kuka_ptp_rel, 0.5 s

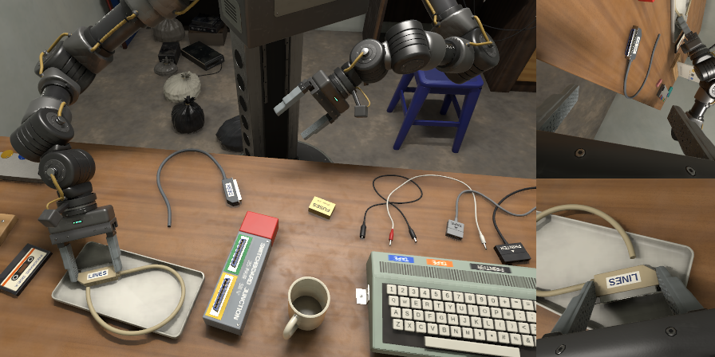R joints -32 54 37 102 -49 -25 -107, 404 -663 784, 66 -16 -73, -24 -97 0, 73. L joints 55 8 -72 119 -58 -23 -14, 316 -157 885, -13 -81 -58, -9 -57 82, 110. Torso joints 677. Camera 846 -489 1443, -57 28 -77, 47 88 -2

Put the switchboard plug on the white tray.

R: PTP_REL {A1 -0.87, A2 0.47, A3 1.38, A4 1.07, A5 -1.07, A6 -0.01, A7 1.36}
R: GRIP(83.8)
L: PTP_REL {A1 -0.02, A2 0.03, A3 0.00, A4 0.06, A5 0.01, A6 -0.02, A7 0.00}
